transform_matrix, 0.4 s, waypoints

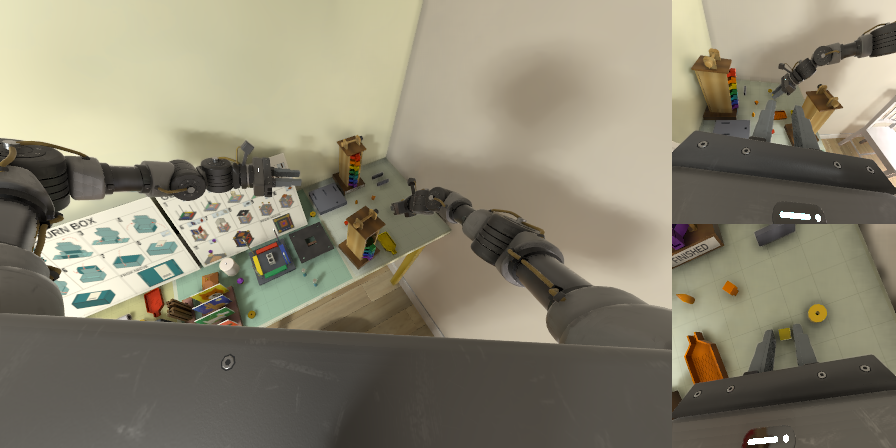R 706 -228 25, 52 21 -83, 38 -92 0, 26. L 584 145 309, 27 -92 -28, -96 -28 1, 25. Base. Camera 120 4 799, 53 3 -85, 5 -100 0
right matrix: 0.766 0.382 0.517 0.706 0.318 -0.924 0.212 -0.228 0.558 0.002 -0.830 0.025; gripper: 0.026
left matrix: 0.083 -0.960 0.266 0.584 -0.265 -0.279 -0.923 0.145 0.961 0.006 -0.277 0.309; gripper: 0.025
base: 0.000 0.000 0.000

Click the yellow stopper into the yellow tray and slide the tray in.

right matrix: 0.766 0.381 0.518 0.706 0.317 -0.925 0.210 -0.229 0.559 0.003 -0.829 0.025; gripper: 0.000
left matrix: 0.082 -0.960 0.266 0.584 -0.265 -0.279 -0.923 0.145 0.961 0.005 -0.278 0.309
